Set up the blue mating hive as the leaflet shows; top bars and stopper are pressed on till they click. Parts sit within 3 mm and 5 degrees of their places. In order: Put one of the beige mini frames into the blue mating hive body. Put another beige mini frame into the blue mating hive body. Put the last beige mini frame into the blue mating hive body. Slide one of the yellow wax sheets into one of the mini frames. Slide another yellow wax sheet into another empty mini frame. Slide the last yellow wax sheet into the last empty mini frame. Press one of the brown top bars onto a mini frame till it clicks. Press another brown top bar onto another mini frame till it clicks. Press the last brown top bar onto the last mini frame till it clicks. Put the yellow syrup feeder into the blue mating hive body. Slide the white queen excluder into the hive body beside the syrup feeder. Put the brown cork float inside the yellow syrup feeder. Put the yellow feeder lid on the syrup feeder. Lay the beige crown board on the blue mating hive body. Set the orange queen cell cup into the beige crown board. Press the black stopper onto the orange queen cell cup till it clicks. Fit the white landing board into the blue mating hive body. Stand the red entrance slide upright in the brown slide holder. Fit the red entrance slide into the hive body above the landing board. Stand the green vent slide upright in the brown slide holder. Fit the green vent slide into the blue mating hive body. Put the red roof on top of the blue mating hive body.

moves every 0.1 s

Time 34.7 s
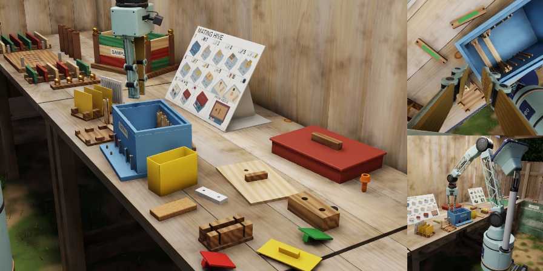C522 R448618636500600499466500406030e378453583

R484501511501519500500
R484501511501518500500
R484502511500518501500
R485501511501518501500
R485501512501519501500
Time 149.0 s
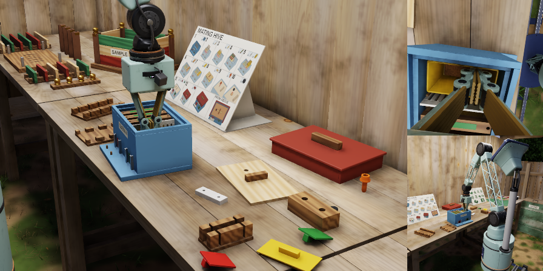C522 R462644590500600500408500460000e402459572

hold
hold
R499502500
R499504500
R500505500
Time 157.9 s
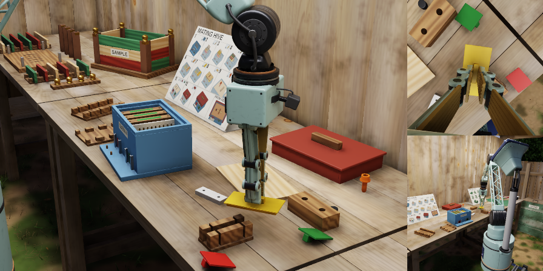C522 R523635508502600498460499408011e432476531

R470486545502488502500
R470486545502488502500
R470487545502487502500
R470487544501487502500
R471486544501488502500
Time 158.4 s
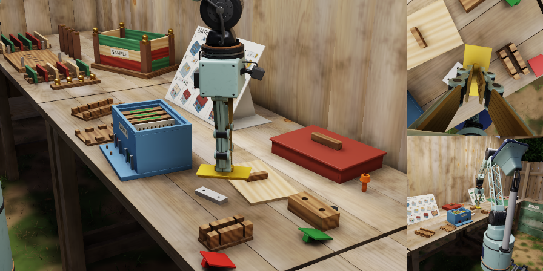C522 R509628529502600498480499402011e417466544

R471486545502488502500
R470487545502488502500
R470487545502488502500
R471487545502488502500
R471487545502488502500
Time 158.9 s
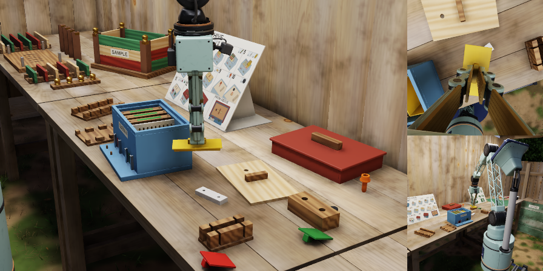C522 R492620555502600498504498400011e402458554

R470486545502487502500
R470486545502487502500
R470487545502488502500
R470487545502488502500
R470488544502488502500
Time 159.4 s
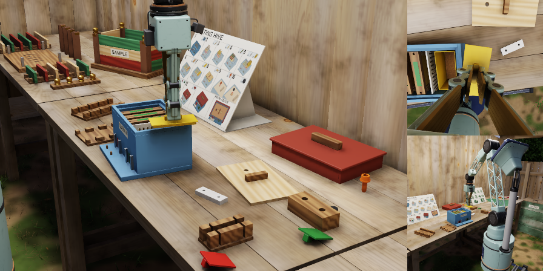C522 R476613578501600498526498404011e387453562

R473495542502489501500
R477506537502490502500
R485516523502493502500
R494520510
R499515502
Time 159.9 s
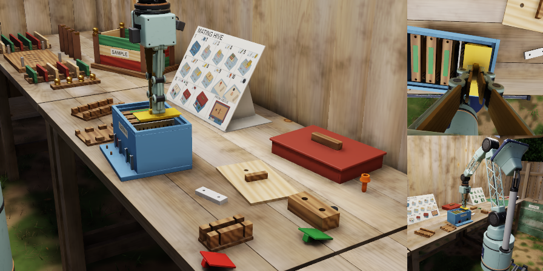C522 R466617593501600498540498408011e383452567

hold
hold
hold
R501510500
R501518500
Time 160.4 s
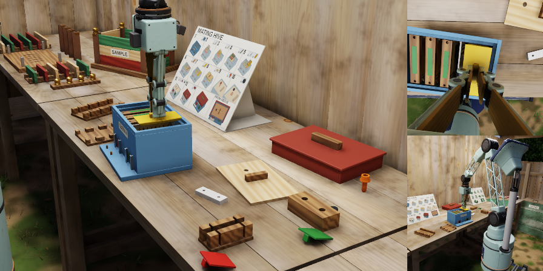C522 R467618593500600500540500408011e386453568

R502521500
R500515500
R500509500500499499500
hold
hold
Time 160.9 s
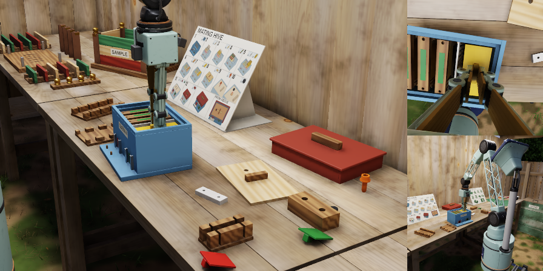C522 R467627593500600500540499409011e391455569

hold
R500500500
R500502500
R500505500
R500506500
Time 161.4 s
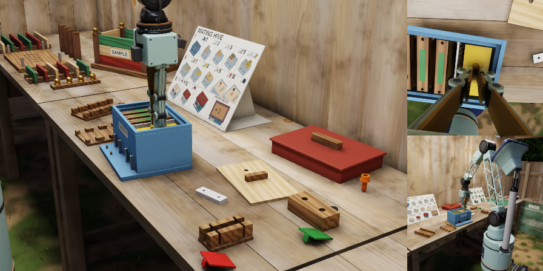C522 R467628593500600500540499409011e391455570

R500505500
R500503500
hold
hold
hold
R500500500500500500510
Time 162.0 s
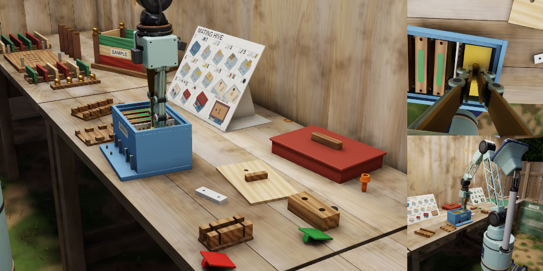C522 R467629593501600500540499409011e393455570

R500500500500500500509
hold
hold
hold
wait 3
R500484500
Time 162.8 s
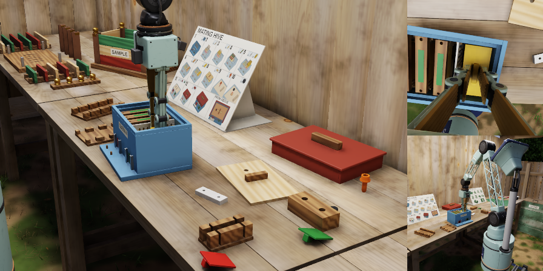C522 R467629593501600500540499409020e393455570

R504470498500500500512
R518468493500501500500
R536480487
R547493483500501501500
R550501481
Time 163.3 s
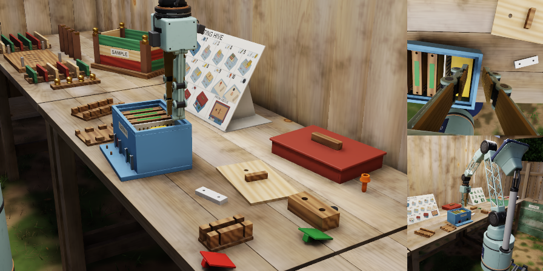C522 R481617587500600500539500408032e393455567

R552508481500501500500
R552508481
R552508481499501498500
R552508481499501498500
R552508480499502498500
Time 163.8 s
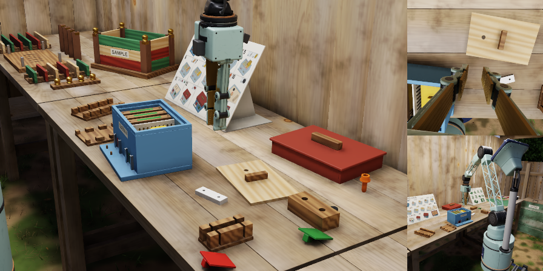C522 R508621577498600501538501407032e414464564

R552509480
R550516482
R545524484
R534536488499501498500
R522543492
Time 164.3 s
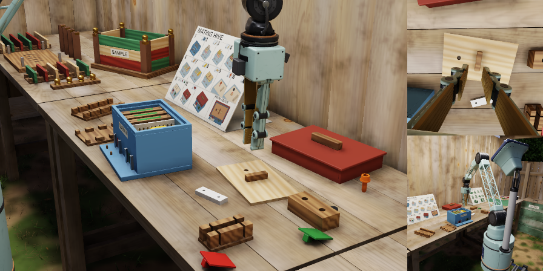C522 R529630569497600500536501407032e435477561

R511542496
R503533498
R500518500
R500507501500500498500
hold
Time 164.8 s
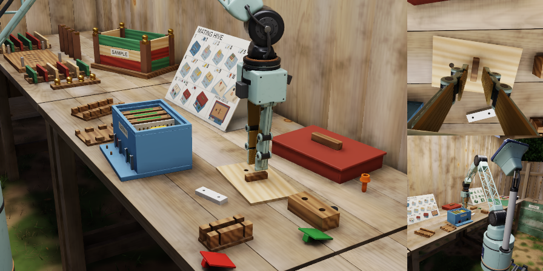C522 R532644569499600500536500407032e443483561

R499500500
R500501500
R500509500
R500517500
R500521500
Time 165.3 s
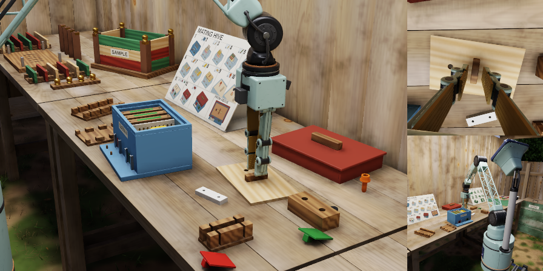C522 R532649569500600500536500407032e444484562

R499517499
R500512500
R500505500
hold
R499500500500500500476
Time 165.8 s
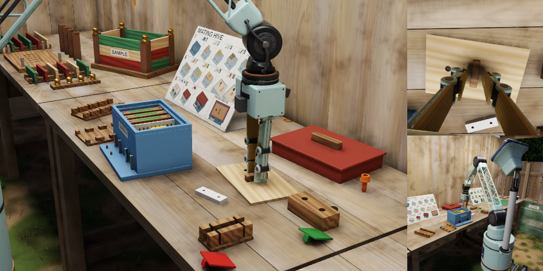C522 R531653568500600500536500407032e447487562

hold
R500500500
hold
hold
hold
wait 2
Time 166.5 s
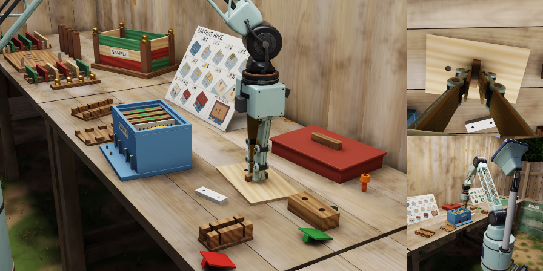C522 R531653568500600500536500407015e447487562

R500484500
R500467500
R499451500
R500447500
R499443501
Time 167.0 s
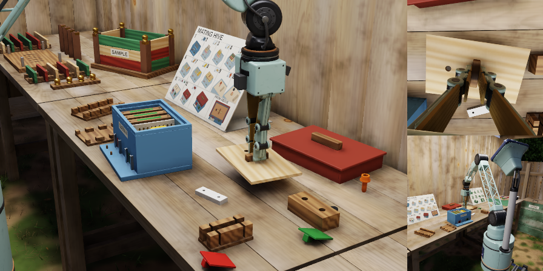C522 R531636568500600500536500407015e438479561

R495444503
R483453510
R470463517
R459478523500499500500
R454491527
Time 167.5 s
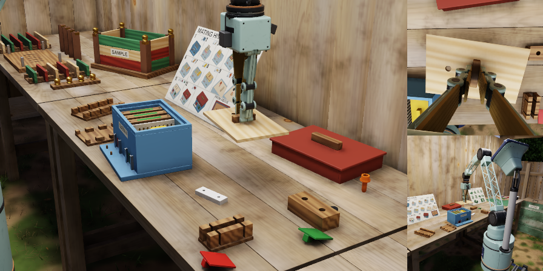C522 R520614575501600500536499407015e419467563

R451499528
R451501528500499502500
R450501528
R450502528501499502500
R450502528501499502500
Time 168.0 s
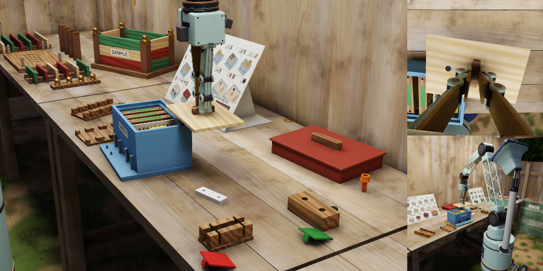C522 R495614589502600499537498407015e401458568

R451501528
R451501528501499503500
R450501528
R452502528
R456503526501499502500
